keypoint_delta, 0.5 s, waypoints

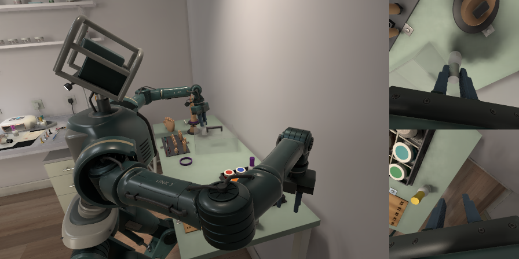R 234 475 483, -1 100 0, 88 0 -48, 34. L 17 510 1212, 15 98 -14, 67 0 74, 21. Base. Camera 596, -3 41 91, 100 7 0

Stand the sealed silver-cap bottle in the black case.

R500500500 L515397464496501500503501506 B500500500
